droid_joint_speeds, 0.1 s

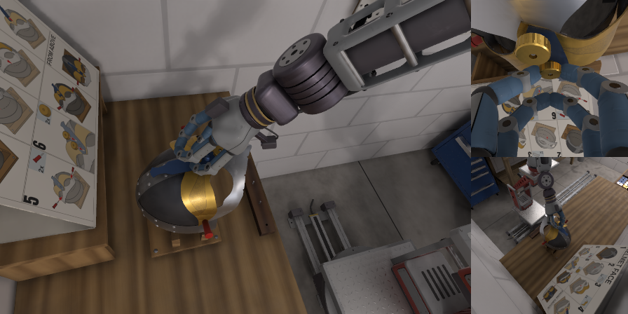R joints 38 37 106 88 14 164, 766 -370 274, 60 -15 -79, 25 97 0, 17, tips 18 -15 145, 18 18 145, -18 5 145, -18 -4 145. Torso joints 559. Base. Camera 821 -94 702, -26 -48 -83, -95 26 15

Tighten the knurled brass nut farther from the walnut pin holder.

[0.00, 0.00, 0.00, 0.00, 0.00, 0.00, 0.98, 0.004, -0.067, 0.063, 0.000, 0.091, 0.101, 0.000, 0.075, 0.117, 0.000, -0.075, 0.119, 0.000, 0.000, 0.000, 0.00]
